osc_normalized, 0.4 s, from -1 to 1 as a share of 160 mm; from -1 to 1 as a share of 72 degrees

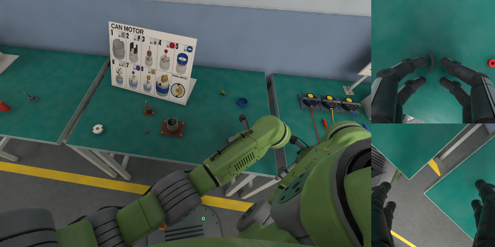R 236 -444 43, 2 0 -100, 54 -84 1, 126, tips 18 -74 147, 18 74 147, -18 74 147, -18 -74 147. L 374 -270 29, 32 4 -95, 13 -99 0, 21, tips 18 18 147, 18 -19 147, -18 -19 147, -18 19 147. Base. Camera 99 -13 684, 52 -8 -85, -15 -99 0

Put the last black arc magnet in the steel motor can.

[0.000, 0.000, 0.000, 0.000, 0.000, 0.000, -1.00, 0.000, 0.000, 0.000, 0.000, 0.000, 0.000, 0.000, 0.000, 0.000, 0.000, 0.000, 0.000, 0.000, 0.000, 0.000, 0.000, 0.000, 0.000, 0.95, 0.000, -0.043, 0.000, 0.000, 0.036, 0.000, 0.000, 0.031, 0.000, 0.000, -0.031, 0.000, 0.000, 0.000, 0.000]
